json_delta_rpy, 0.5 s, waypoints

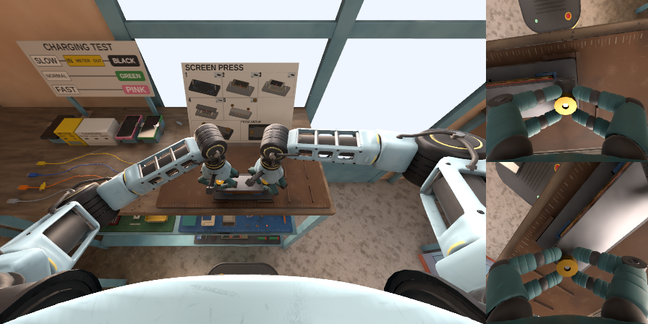R 405 -78 41, 0 0 -100, 74 68 0, 12, tips 19 -14 109, 19 15 109, -19 14 109, -19 -14 109. L 407 79 39, 0 0 -100, 13 99 0, 12, tips 19 14 109, 19 -14 109, -19 -15 109, -19 15 109. Base. Head 0 56. Camera 125 0 594, 56 0 -83, 0 -100 0

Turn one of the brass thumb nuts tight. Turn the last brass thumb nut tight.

{"right": {"position": {"x": 0.3, "y": -0.3, "z": -0.2}, "rotation": {"roll": 0.1, "pitch": -0.1, "yaw": 21.6}, "grip": 0.00, "thumb": {"thumb_x": 0.0, "thumb_y": 7.2, "thumb_z": 0.0}, "index": {"index_x": 0.0, "index_y": -6.9, "index_z": 0.0}, "middle": {"middle_x": 0.0, "middle_y": -3.7, "middle_z": 0.1}, "ring": {"ring_x": 0.0, "ring_y": 6.9, "ring_z": 0.0}}, "left": {"position": {"x": -0.2, "y": -0.7, "z": 0.2}, "rotation": {"roll": -0.2, "pitch": -0.4, "yaw": 21.4}, "grip": 0.01, "thumb": {"thumb_x": 0.0, "thumb_y": -7.2, "thumb_z": 0.1}, "index": {"index_x": 0.0, "index_y": 3.6, "index_z": 0.2}, "middle": {"middle_x": 0.0, "middle_y": 6.9, "middle_z": 0.0}, "ring": {"ring_x": 0.0, "ring_y": -6.5, "ring_z": 0.0}}, "base": {"forward": -0.1, "left": 0.0, "turn_left": 0.0}, "head": {"pan": 0.1, "tilt": 0.0}}
